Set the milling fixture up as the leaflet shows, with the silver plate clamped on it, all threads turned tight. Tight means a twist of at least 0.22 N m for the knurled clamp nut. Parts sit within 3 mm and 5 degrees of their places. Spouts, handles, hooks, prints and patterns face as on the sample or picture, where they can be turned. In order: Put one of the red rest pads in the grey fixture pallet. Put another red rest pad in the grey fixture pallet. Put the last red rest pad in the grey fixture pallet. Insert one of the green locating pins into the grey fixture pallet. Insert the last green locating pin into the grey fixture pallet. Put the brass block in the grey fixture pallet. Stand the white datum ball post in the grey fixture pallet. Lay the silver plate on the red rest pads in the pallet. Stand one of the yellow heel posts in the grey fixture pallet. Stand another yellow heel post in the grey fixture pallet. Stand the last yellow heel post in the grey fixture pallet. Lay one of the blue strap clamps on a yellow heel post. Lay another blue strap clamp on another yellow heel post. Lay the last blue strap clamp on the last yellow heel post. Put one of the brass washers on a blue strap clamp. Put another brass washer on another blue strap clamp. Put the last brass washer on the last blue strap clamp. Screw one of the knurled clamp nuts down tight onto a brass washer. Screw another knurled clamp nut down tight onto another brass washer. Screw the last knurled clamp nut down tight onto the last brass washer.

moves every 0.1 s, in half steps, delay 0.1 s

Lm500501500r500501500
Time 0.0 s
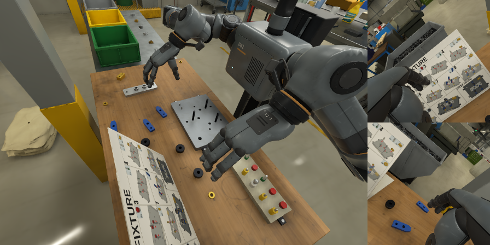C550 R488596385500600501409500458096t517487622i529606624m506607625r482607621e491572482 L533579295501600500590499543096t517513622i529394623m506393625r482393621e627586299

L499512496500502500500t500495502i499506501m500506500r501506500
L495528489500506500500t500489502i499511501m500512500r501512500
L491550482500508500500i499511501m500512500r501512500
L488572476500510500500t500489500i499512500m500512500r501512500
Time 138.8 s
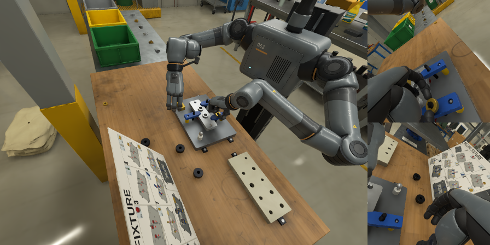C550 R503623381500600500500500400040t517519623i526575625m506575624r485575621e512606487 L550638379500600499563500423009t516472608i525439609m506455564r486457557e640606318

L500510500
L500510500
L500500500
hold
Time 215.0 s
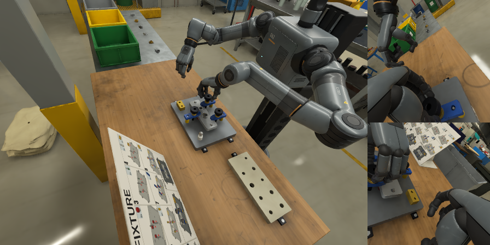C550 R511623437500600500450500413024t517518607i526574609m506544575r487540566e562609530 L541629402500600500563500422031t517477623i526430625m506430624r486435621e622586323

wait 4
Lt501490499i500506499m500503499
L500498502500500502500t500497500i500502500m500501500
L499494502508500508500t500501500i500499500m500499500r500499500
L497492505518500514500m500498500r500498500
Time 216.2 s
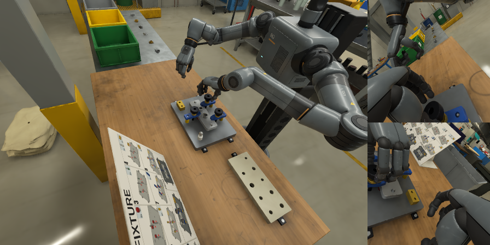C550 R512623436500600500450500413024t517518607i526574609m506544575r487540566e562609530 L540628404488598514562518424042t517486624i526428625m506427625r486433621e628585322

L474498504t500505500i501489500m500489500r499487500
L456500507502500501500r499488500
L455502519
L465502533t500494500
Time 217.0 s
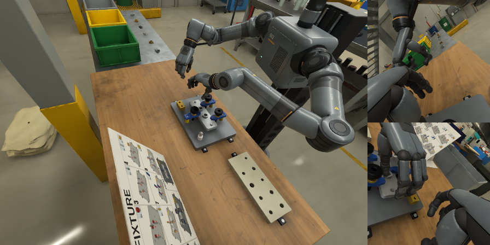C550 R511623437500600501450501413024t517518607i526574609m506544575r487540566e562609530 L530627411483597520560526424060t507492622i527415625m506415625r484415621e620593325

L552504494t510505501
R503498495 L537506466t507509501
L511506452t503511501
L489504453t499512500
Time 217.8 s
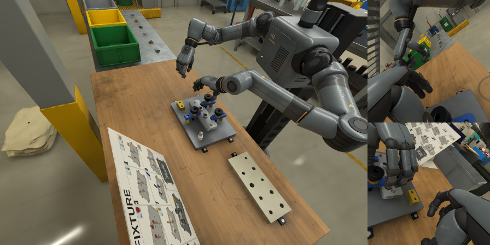C550 R512623436500600500450500413024t517518607i526574609m506544575r487540566e562609530 L535627405484597520561526425070t525502623i527415625m506415625r484415621e627589322

R497500505 L485502547t494489500
R498500507 L507502554t498487500
L534500545t504487501
L551500525t508491501
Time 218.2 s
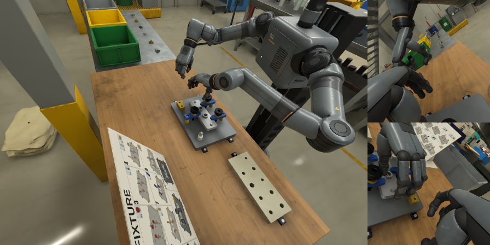C550 R511623436500600501450501413024t517518607i526574609m506544575r487540566e562609530 L530628411483597519560525424064t507496622i527415625m506415625r484415621e620594325

L552502494t511500501
R505496495 L539504466t508506501
R500500492 L513504452t505511501
L490504449t500514501
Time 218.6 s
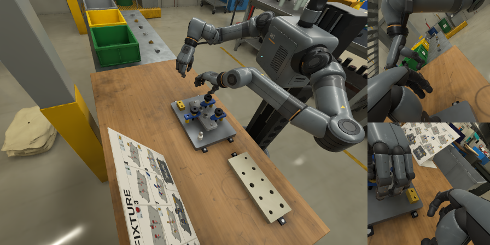C550 R512622438500600500450500414024t517518607i526574609m506544575r487540566e562609531 L539627412483596520560527425047t520479623i527415625m506415625r484415621e626591323

L466506461t496515501e496488499
L452508479t490513500
L450506506t489503500
R495504503 L462504532t491496500
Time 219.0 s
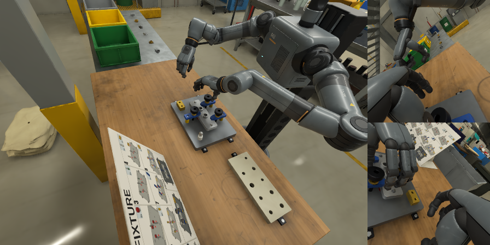C550 R512622436499600500450500413024t517518607i526574609m506544575r487540566e562609530 L536627405484597520561526425069t524501623i527415625m506415625r484415621e627588322

L487500546t495492500
R502498508 L510498551t501490500
L532498539t506490501
L548500521t511492502
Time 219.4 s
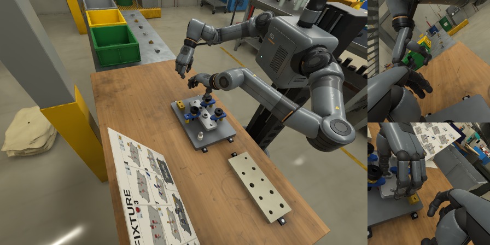C550 R511623437500600501450500413024t517518607i526574609m506544575r487540566e562609530 L530628411483597519560526425066t505497622i527415625m506415625r484415621e620593325

L554500495t515500502
R506496499 L544502471t511507501
R502498493 L515504453t506513501
L492504450t500514500
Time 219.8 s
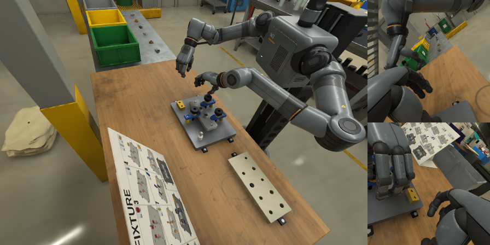C550 R512623438500600500450500414024t517518607i526574609m506544575r487540566e562609531 L539627413483596520560526425049t521481623i527415625m506415625r484415621e626590323

L485506464t497514500
Lt491510499
R497502503 L496502499t492504500
Lt494500500
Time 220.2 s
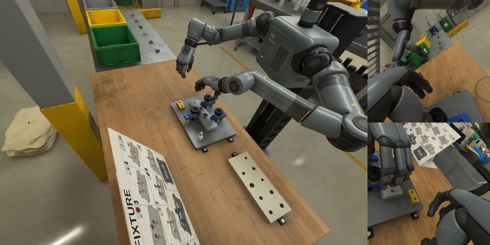C550 R512623436500600501450500413024t517518607i526574609m506544575r487540566e562609530 L538628405483597520561526425065t522497623i527415625m506415625r484415621e630586321

L498498500t496498500
L480500495t497496500
L461502491t498495500
L455500509t499493500
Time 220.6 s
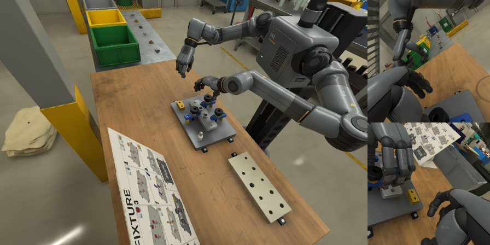C550 R512623437500600500450500413024t517518607i526574609m506544575r487540566e562609530 L537628405483597520561526425067t516499623i527415625m506415625r484415621e629587322

L465500533t500493501
L489500548t502493501
L515500552t504494501
L540500540t506495501
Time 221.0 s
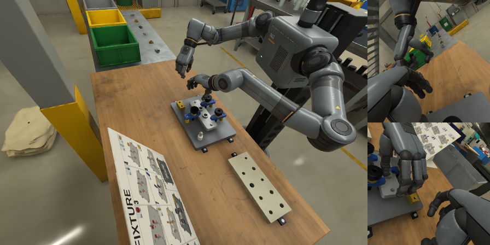C550 R511623437500600501450500413024t517518607i526574609m506544575r487540566e562609530 L529628410484597520561526425062t511494623i527415625m506415625r484415621e620593325

L556502517t508500500
L554502487t507505500
L540504463t504508500
R501500496 L514504449t501509500
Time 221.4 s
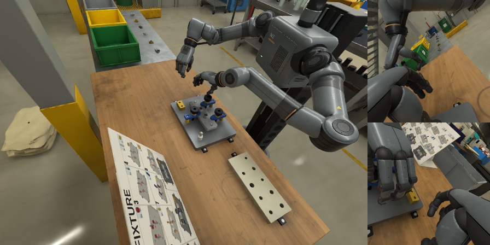C550 R511623437500600500450500414024t517518607i526574609m506544575r487540566e562609530 L538627414483597520560526425052t519484624i527415625m506415625r484415621e624592323

L489502447t498509500e524460490
R498500500 L464500463t495507500
L449500486
L452500514t495499500
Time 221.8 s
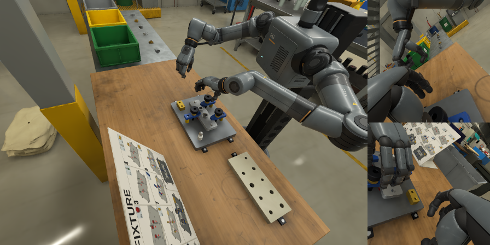C550 R512623437500600500450500413024t517518607i526574609m506544575r487540566e562610530 L537628404483597520561526425065t521496624i527415625m506415625r484415621e629586321

L463500536t497495500
L489498550t499493500
L515498552t502491500
L539500542t506491501
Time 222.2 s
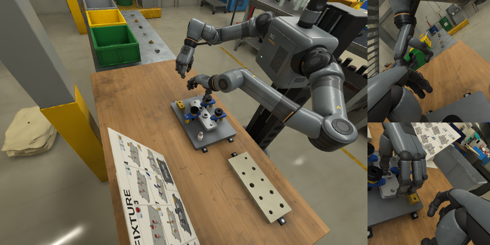C550 R511623436500600501450500413024t517518607i526574609m506544575r487540566e562609530 L529628409484597520561526425067t510498623i527415625m506415625r484415621e620592325

L557500523t508496501
L557502488t508503501
L542504461t506507501
L514504447t504509500
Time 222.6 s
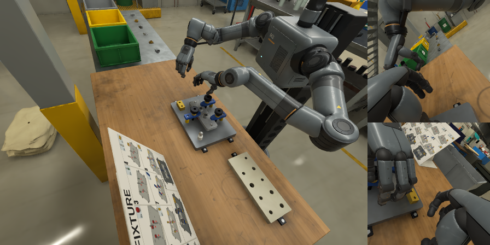C550 R511623438500600500450500414024t517518607i526574609m506544575r487540566e562609530 L538627414483597520560526425052t517483623i527415625m506415625r484415621e624591323

R499502496 L493504446t498501500i500503500m500503500r500503500
L489504464492500494500t494497500i500505500m500505500r500505500
R498500500 L494508483485500489500t493499500m500505500
L501508494480500484500i500505500m500505500r500505500
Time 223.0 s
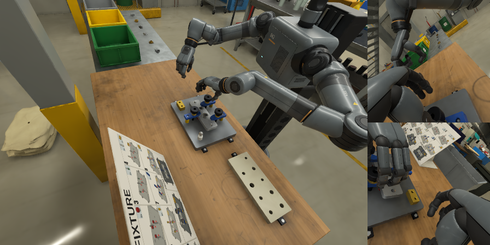C550 R512623436500600500450500413024t517518607i526574609m506544575r487540566e562610530 L540628405485597518561523425055t521489624i527418625m506417625r484417621e630585321

L505510495477500481500t498494500i500502500m500501500r500504500
L505510495480500484500t500483498i499508499m500503499r500505500
L505506497485500489500t502471494i499514497m500507498r500504500
L503502497492500494500t499500500i500504500m500505500r500504500
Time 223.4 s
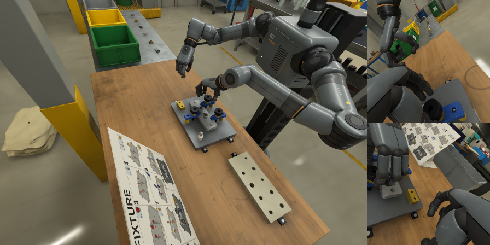C550 R511623437500600500450500413024t517518607i526574609m506544575r487540566e562609530 L540631403497600504563505423045t517483624i526423625m506421624r485423621e623586323

Lt500506501m500504501r500505500
Li500497501m500503501r500506500
Lm500504500r500506500
Li500499500m500505500r501506500
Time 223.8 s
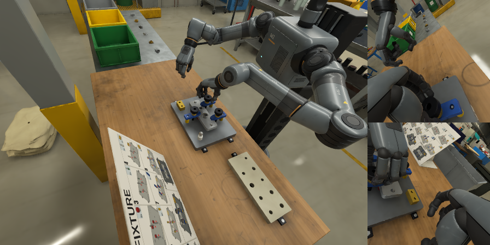C550 R511623437500600500450500413024t517518607i526574609m506544575r487540566e562609530 L541631402500600500563500422039t517482624i526427625m506427625r485429621e622586323

Lm500505500r501506500
Lt500489498i500505499m500502499r500501500
Lt501477495i499512498m500505498
Lt503468491i499517496m500508497
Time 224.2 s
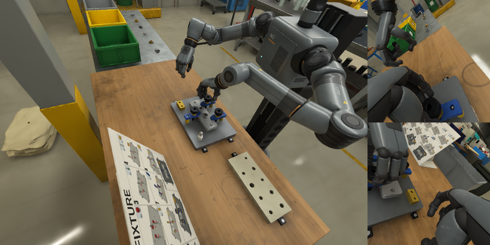C550 R511623437500600500450500413024t517518607i526574609m506544575r487540566e562609530 L541631403500600500563500422037t517482624i526426624m506430625r486435621e622586323

L502500500t502479495i499510498m500507498
L500500500500506500500i499510498m500509498r500501500
L500500500500530500500
L500500500500554500500
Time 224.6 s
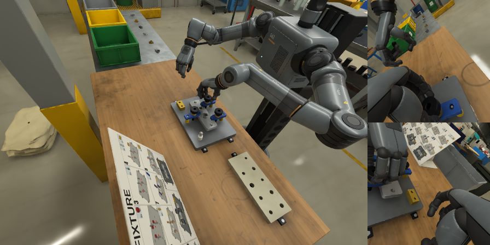C550 R511623437500600500450500413024t517518607i526574609m506544575r487540566e562609530 L541631402500600500562500421030t517476623i526430624m506430625r486433621e622586323

L500502502500566500500t502481495m500509497
L500502502498570500500
L500500502498572500500t501479494i499511497
L500500502500570498500t501476493i499513497m500510497
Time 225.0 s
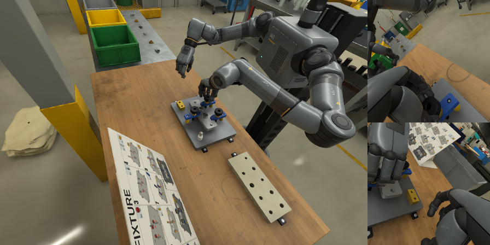C550 R511623437500600501450500413024t517518607i526574609m506544575r487540566e562609530 L541631402500600500521500402030t518476623i526430624m506430625r486434621e615588326

L500500502500570498500t501473492i499515496
L500500502498568500500t501472491m500511497
L502500501498552500500t500472491e459500524
L502500501500534500500t498472491i499515496
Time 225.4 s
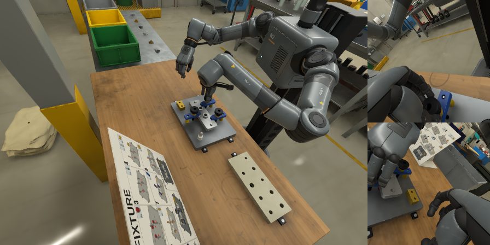C550 R511623437500600501450500413024t517518607i526574609m506544575r487540566e562609530 L541631402500600500470500404029t520476623i526430624m506431625r486434621e603592332

L500500502500492500500
hold
hold
L500500502
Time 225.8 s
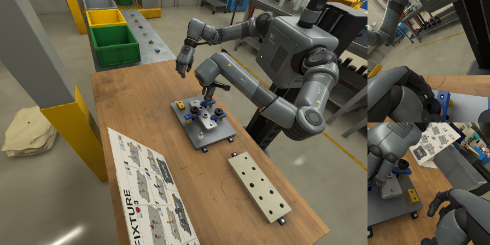C550 R512623437500600501450500413024t517518607i526574609m506544575r487540566e562609530 L541631402500600501466501406029t519476623i526431624m506431625r486434621e602592333

hold
L500500502500502500500
L500500502500506500500t498472491m500510496
L500500502498510500500
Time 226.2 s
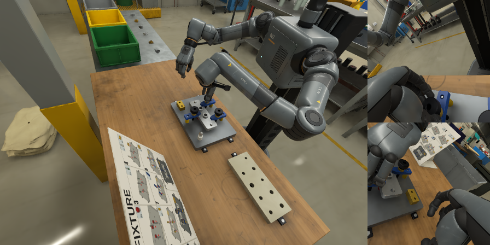C550 R511623437500600500450500413024t517518607i526574609m506544575r487540566e562609530 L541631402501600501466501406029t519476623i526431624m506431625r486434621e602592333

hold
hold
Lt498474492i499514497
L500498502t498487497i500507499m500505499
L500496502t500501500i500500499m500501500
